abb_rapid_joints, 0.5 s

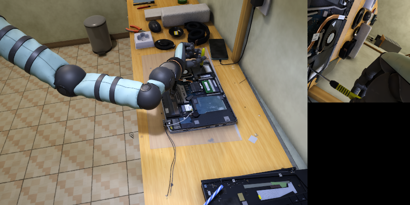R joints 25 47 49 -78 -10 -79, 711 -11 124, 95 24 -18, -25 97 -2, 4, tips 15 35 124, 21 55 125, 5 54 125, -12 43 56, -28 40 51. Torso joints 223. Base. Camera 495 -667 610, 2 69 -73, 99 -12 -8
MoveAbsJ [25.0,46.8,49.4,-77.8,-10.4,-78.6], vmax, fine, tool0;
g_MoveTo 4.1;
Set_thumb [15.0,35.4,123.8];
Set_index [21.1,55.0,125.1];
Set_middle [5.0,53.9,125.1];
Set_ring [-11.8,43.0,56.1];
Set_little [-27.7,40.1,50.6];
Set_torso [223.3];
Set_base [0.0,0.0,0.0];

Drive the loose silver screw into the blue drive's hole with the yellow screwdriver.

MoveAbsJ [25.0,46.3,49.6,-77.7,-10.4,-78.8], vmax, fine, tool0;
g_MoveTo 0.0;
Set_thumb [19.9,68.4,107.7];
Set_index [19.2,35.6,115.5];
Set_middle [5.0,38.6,116.6];
Set_ring [-11.7,42.8,56.9];
Set_little [-27.7,40.2,50.5];
Set_base [0.0,-0.1,0.0];
